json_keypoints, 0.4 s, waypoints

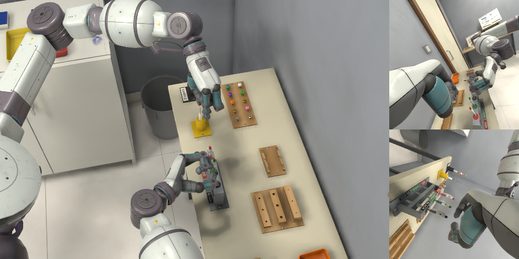R 696 35 974, 96 -13 -23, 14 99 1, 5, tips 24 40 133, 26 76 135, 9 54 93. L 722 162 1078, -3 -34 -94, -20 92 -33, 0, tips 30 -55 100, 26 -60 154, 8 -54 93. Base. Camera 416 -693 2241, 17 56 -81, 94 -34 -3
{"right": {"points": [580.6, 50.9, 1001.6, 694.7, 23.2, 973.7, 698.1, 47.8, 974.0], "thumb": [24.2, 40.1, 133.4], "index": [26.4, 76.4, 135.2], "middle": [8.9, 54.4, 93.1]}, "left": {"points": [726.5, 203.4, 1190.3, 720.3, 171.4, 1074.4, 724.3, 153.0, 1081.0], "thumb": [29.5, -54.8, 99.7], "index": [26.1, -60.2, 153.8], "middle": [8.3, -54.3, 93.0]}, "base": [0.0, 0.0, 0.000]}

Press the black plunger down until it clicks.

{"right": {"points": [588.2, 54.1, 973.0, 704.2, 30.6, 949.7, 706.6, 55.1, 950.0], "thumb": [23.9, 39.8, 133.3], "index": [26.2, 76.5, 135.2], "middle": [8.9, 54.4, 93.3]}, "left": {"points": [724.9, 203.5, 1190.3, 720.3, 171.4, 1074.3, 724.2, 153.0, 1081.0], "thumb": [29.7, -55.0, 99.8], "index": [26.1, -59.5, 153.1], "middle": [8.0, -54.1, 93.0]}, "base": [0.1, 0.0, 0.000]}
